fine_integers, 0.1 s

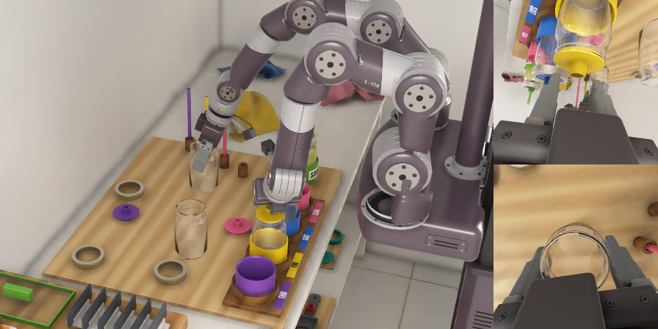R 578 -156 108, 31 1 -95, 6 -100 1, 75. L 337 83 190, 29 -64 -71, 91 41 0, 42. Base. Camera -24 1515 1211, 24 -81 -53, -96 -29 2
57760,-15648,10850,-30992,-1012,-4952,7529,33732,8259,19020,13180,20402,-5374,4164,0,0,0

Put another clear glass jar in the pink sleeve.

55092,-15421,14362,-30946,-1213,-4988,6622,33650,9197,21400,14115,21283,-4847,4164,-11,-14,-1
